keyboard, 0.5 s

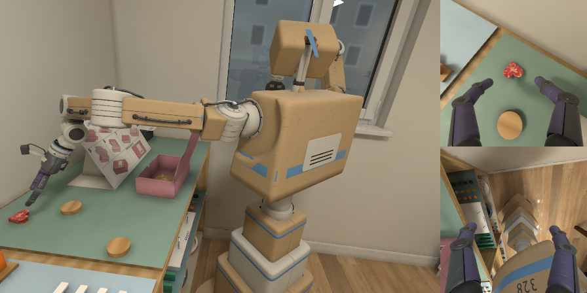R 277 232 1103, -1 100 -4, 97 0 -24, 126, tips 0 -75 146, 0 74 147. L -542 436 582, -49 82 -29, -51 0 86, 74, tips 0 46 146, 0 -45 146. Base. Camera 530, 3 37 93, 100 -8 0

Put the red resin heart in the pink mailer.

L> a15 f26 s9
